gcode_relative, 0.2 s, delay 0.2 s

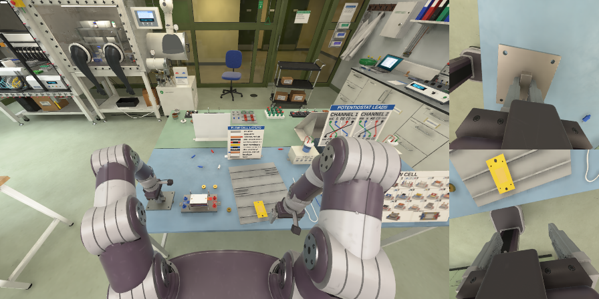R 288 -261 187, 1 0 -100, 0 -100 0, 94. L 435 349 108, 0 0 -100, 100 1 0, 20. Base. Camera 25 0 868, 72 -1 -69, -1 -100 0

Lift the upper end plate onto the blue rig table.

T1 G91 G1 X-0.1 Y0.4 Z0.1
T2 G91 G1 X-2.5 Y24.0 Z-25.8 A0.0 B0.0 C0.0 S9.7
